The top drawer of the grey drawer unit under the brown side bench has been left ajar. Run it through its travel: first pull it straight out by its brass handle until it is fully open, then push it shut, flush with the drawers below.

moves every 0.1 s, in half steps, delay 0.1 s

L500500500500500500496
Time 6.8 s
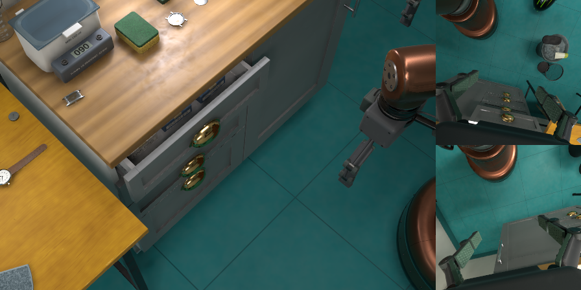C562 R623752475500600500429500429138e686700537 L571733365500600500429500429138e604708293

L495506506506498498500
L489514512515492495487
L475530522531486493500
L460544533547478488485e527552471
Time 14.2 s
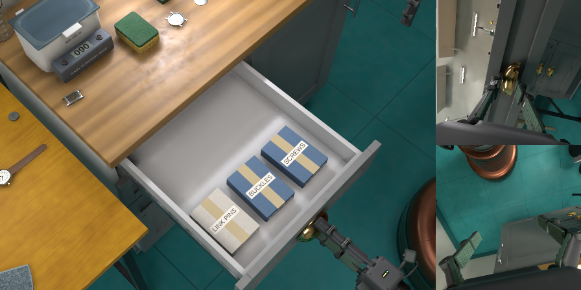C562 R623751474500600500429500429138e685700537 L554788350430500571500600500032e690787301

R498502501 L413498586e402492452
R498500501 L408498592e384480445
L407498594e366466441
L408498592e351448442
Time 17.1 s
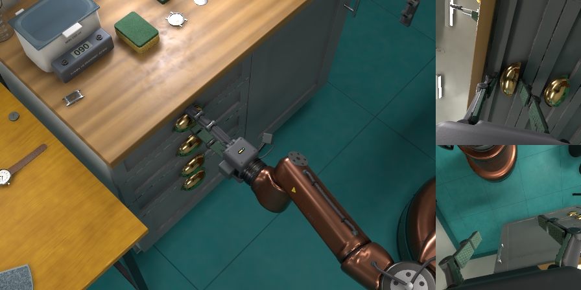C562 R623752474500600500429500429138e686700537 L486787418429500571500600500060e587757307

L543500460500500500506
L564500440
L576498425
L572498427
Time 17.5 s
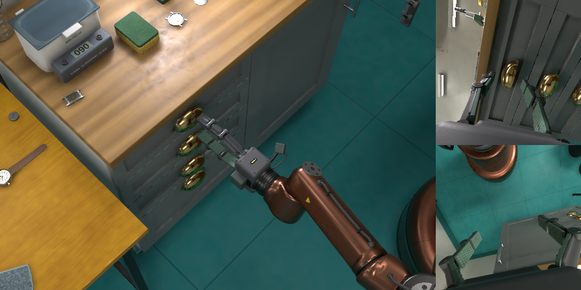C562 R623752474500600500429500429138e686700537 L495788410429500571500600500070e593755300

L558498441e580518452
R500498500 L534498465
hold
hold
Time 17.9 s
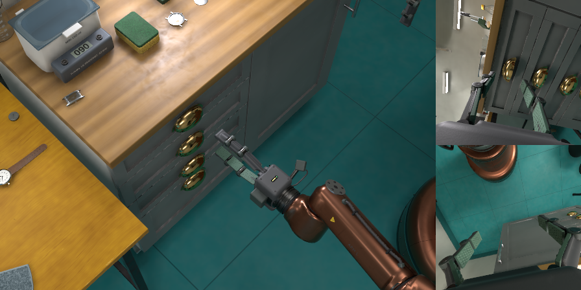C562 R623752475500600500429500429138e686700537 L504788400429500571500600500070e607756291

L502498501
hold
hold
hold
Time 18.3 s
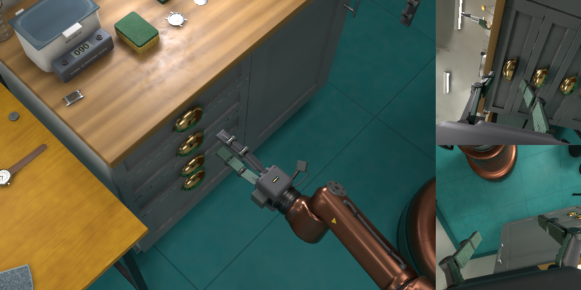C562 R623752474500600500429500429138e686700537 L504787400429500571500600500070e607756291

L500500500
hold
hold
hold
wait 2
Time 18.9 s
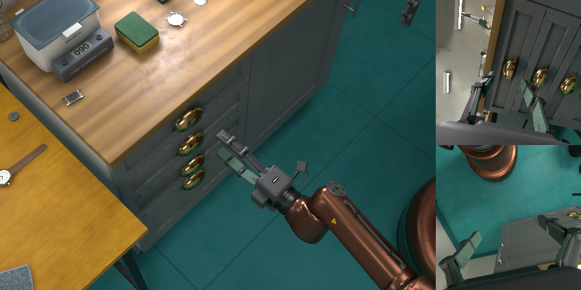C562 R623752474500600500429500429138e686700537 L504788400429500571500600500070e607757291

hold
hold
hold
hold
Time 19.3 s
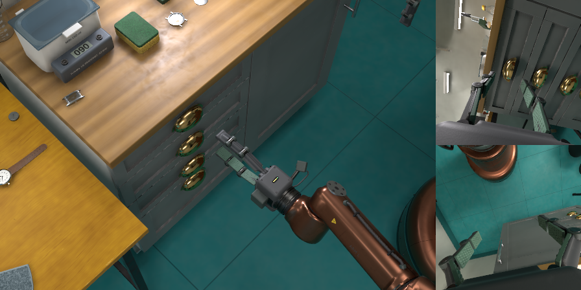C562 R623752474500600500429500429138e686700537 L504788400429500571500600500070e607757291

done
